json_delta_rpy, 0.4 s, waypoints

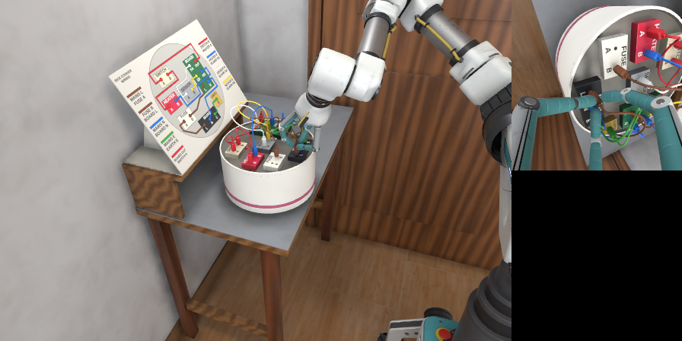R 561 -151 942, 32 -34 -88, 64 -61 47, 11, tips 0 -7 195, 13 6 198, -13 5 198. Base. Camera 339 714 1553, 29 -73 -61, -94 -32 -7

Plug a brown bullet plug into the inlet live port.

{"arm": {"position": {"x": 2.2, "y": -1.0, "z": 11.6}, "rotation": {"roll": 11.0, "pitch": 10.4, "yaw": 1.4}, "grip": 0.00, "thumb": {"thumb_x": 0.0, "thumb_y": 4.1, "thumb_z": -0.8}, "index": {"index_x": -15.0, "index_y": -7.6, "index_z": -5.8}, "middle": {"middle_x": 15.9, "middle_y": -7.5, "middle_z": -5.7}}, "base": {"forward": 0.1, "left": -0.2, "turn_left": 0.0}}
